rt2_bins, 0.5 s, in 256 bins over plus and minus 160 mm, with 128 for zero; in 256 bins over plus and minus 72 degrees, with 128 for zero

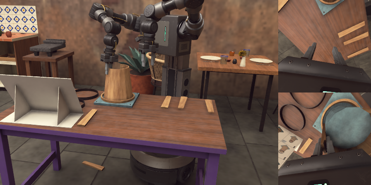R 515 -68 948, 12 -1 -99, -99 6 -12, 13. L 451 230 1050, 0 0 -100, -99 15 0, 54. Base. Camera 1509 1255 1380, -66 -68 -33, -72 69 2

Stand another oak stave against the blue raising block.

0 127 128 126 128 128 128 194 128 128 128 128 128 128 129 128 128 128
